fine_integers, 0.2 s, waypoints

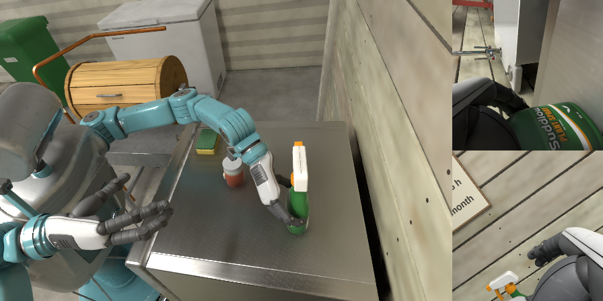R 531 -87 282, 49 85 -18, 87 -49 8, 96, tips 15 -12 123, 21 106 124, 4 106 125. L 777 42 77, 70 6 -71, -8 100 1, 73, tips 15 -4 125, 21 -92 126, 5 -92 125. Camera 764 -279 599, -25 66 -71, 97 19 -16
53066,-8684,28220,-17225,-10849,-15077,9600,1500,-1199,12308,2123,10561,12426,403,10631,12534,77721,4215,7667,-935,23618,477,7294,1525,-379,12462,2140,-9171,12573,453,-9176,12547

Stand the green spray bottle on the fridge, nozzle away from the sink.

53029,-8696,28237,-17224,-10849,-15081,9600,1500,-1198,12309,2123,10560,12426,403,10630,12534,77710,4213,7578,-929,23618,490,5878,1525,-1079,12462,2140,-8671,12573,453,-8876,12547
